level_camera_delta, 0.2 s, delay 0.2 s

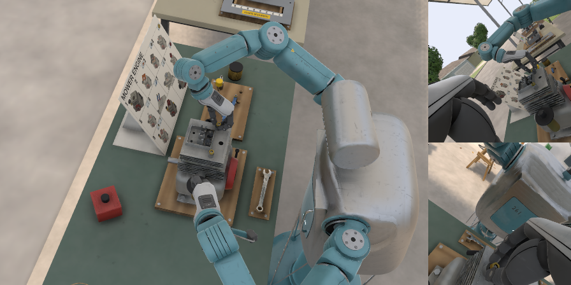R 116 1150 908, -1 100 1, 93 1 -37, 8, tips 15 35 125, 21 58 126, 4 58 126. L 63 1041 565, -8 94 33, 22 34 -91, 82, tips 15 2 125, 21 -96 126, 4 -96 125. Base. Camera 2169, 7 81 58, 100 -9 0

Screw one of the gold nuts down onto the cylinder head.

R501500499499602500492t501511496i499490498m500494499 L500500500t500500500i500500500m500499500
